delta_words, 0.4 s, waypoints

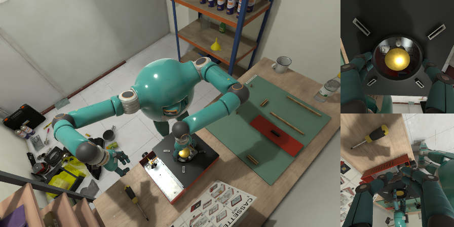R -306 771 239, 25 96 8, -33 1 94, 17, tips 0 -18 145, 12 17 147, -12 16 146. L -41 866 331, 0 100 0, -75 0 -66, 107, tips 0 64 146, 12 -60 147, -12 -61 147. Base. Camera 972, -11 83 54, 99 13 0

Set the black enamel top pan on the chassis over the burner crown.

R right 0 tipaway 0 open 1t500500500i500501500m500501500 L down 8 tipaway 0 close 15t500463499i500530500m500530500 B500500500
